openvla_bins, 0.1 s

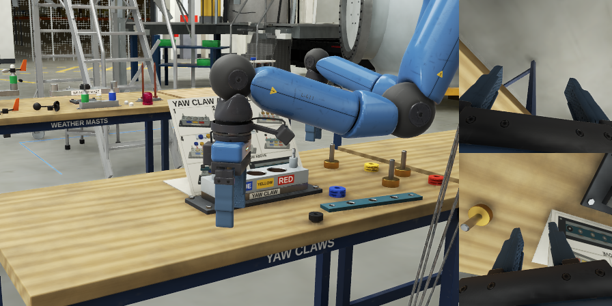R 254 -51 1759, -1 98 22, -51 18 -84, 39. L 3 96 989, -1 97 22, -21 22 -95, 94. Base. Camera 463, 1 -97 -22

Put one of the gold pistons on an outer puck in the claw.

139 125 142 128 128 128 106 128 128 128 128 128 128 255 128 128 128
